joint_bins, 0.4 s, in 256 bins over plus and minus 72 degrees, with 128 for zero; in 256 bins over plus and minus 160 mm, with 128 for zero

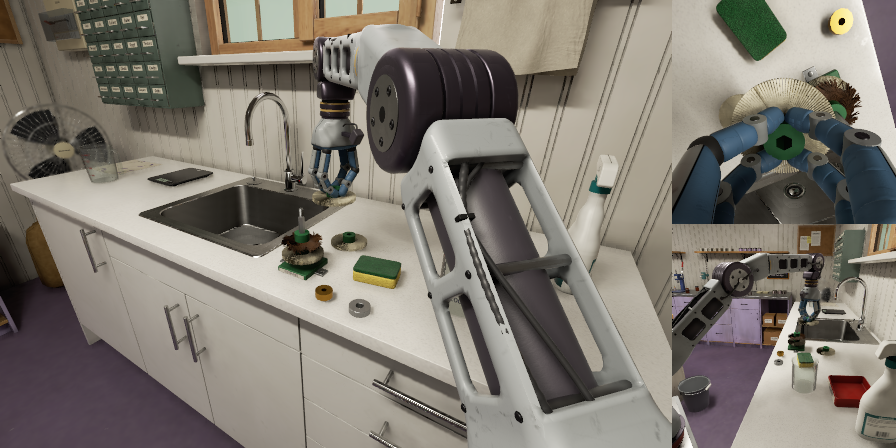R joints 0 41 46 1 93 -109, 993 0 184, 0 1 -100, -32 95 1, 0, tips 19 -7 145, 18 9 145, -18 9 145, -18 -9 145. Torso joints 311. Base. Head -14 24. Camera 331 167 407, 88 -23 -41, -25 -97 0

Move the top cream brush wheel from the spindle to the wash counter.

142 134 120 128 130 106 0 128 127 129 128 130 129 128 130 129 128 126 129 128 128 128 128 128 128
